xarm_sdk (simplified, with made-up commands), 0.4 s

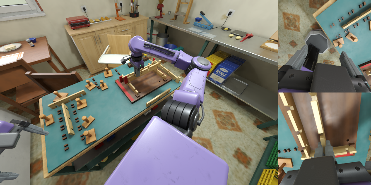R 425 -462 120, 0 0 -100, -96 27 0, 9. L 370 110 251, 0 0 -100, 48 -88 0, 94. Base. Head -52 52. Camera 96 -60 564, 38 -49 -78, -79 -61 0
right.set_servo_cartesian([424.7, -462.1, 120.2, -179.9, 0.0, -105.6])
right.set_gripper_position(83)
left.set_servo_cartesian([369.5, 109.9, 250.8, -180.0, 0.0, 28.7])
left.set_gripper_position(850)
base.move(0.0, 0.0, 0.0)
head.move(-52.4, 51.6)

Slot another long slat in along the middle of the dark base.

right.set_servo_cartesian([424.2, -461.9, 115.4, -179.9, 0.1, -106.9])
right.set_gripper_position(2)
left.set_servo_cartesian([369.5, 110.2, 250.8, -180.0, 0.0, 28.7])
